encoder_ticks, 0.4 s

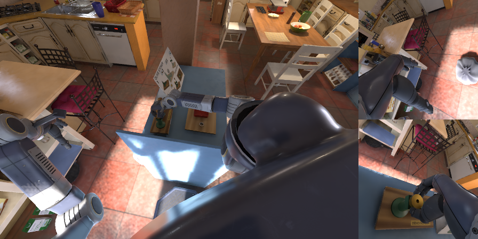R joints 54 57 -98 74 59 -38 0, 564 -217 992, 0 -1 -100, 89 46 -1, 28, tips 15 25 124, 24 69 125, 6 69 125, -10 41 57, -21 41 52. L joints 0 37 -1 101 0 -101 1, 546 189 1209, 0 0 -100, -100 0 0, 96, tips 15 12 123, 21 -106 124, 4 -106 125, -13 -107 122, -28 -104 102. Torso joints 814. Base. Head -36 56. Camera 92 -43 1663, 46 -33 -83, -58 -81 0
2658,2696,929,2885,2721,1621,2043,28,15,25,124,24,69,125,6,69,125,-10,41,57,-21,41,52,2048,2464,2037,3201,2048,900,2059,96,15,12,123,21,-106,124,4,-106,125,-13,-107,122,-28,-104,102,814,0,0,2048,1644,2681

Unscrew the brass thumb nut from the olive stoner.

2583,2716,1016,2701,3135,1481,1373,13,15,38,121,23,62,123,6,61,122,-10,43,56,-21,41,51,2048,2465,2037,3200,2048,900,2060,96,15,12,123,21,-106,124,4,-106,125,-13,-107,122,-28,-104,102,814,0,0,2048,1645,2680
